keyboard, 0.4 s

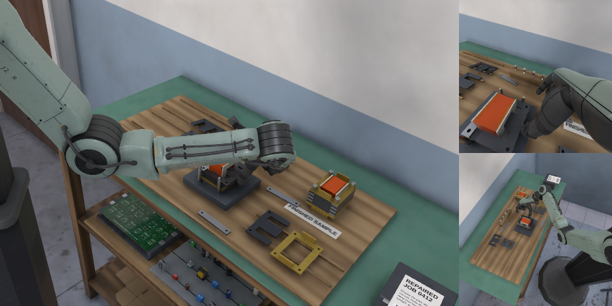R 124 671 847, -31 91 26, 66 0 75, 57, tips 19 4 149, 19 108 149, 8 53 90, -13 49 80. Base. Camera 744, 5 59 80, 100 -9 0

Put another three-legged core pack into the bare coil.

> d4 r30 w2 k3 e3 l3 x5 thumb -1 3 0 index 0 -5 1
